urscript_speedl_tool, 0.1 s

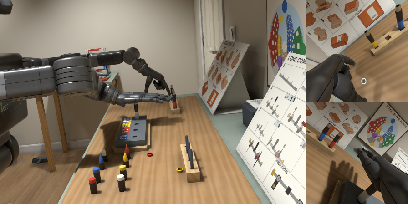R -47 328 1104, 47 88 0, 88 -47 0, 30, tips 56 104 74, 27 143 97, 5 154 102, -17 145 98, -40 123 85. L -10 326 1453, 0 100 0, -100 0 0, 72, tips 15 13 123, 15 -106 124, 7 -44 74, -10 -40 66, -22 -40 59. Base. Camera 371, -2 24 97, 100 10 0

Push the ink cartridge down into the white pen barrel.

speedl(in_tool([0.008, 0.073, -0.129, 0.08, 0.02, 0.01]), a=5) # right
rq_move(176) # right
set_thumb([0.000, 0.000, 0.000]) # right
set_index([0.000, 0.000, 0.000]) # right
set_middle([0.000, 0.000, 0.000]) # right
set_ring([0.000, 0.000, 0.000]) # right
set_little([0.000, 0.000, 0.000]) # right
speedl(in_tool([0.000, 0.000, 0.000, 0.00, 0.00, 0.00]), a=5) # left
rq_move(63) # left
set_thumb([0.000, 0.000, 0.000]) # left
set_index([0.000, 0.000, 0.000]) # left
set_middle([0.000, 0.000, 0.000]) # left
set_ring([0.000, 0.000, 0.000]) # left
set_little([0.000, 0.000, 0.000]) # left
set_base([0.000, 0.000, 0.00])
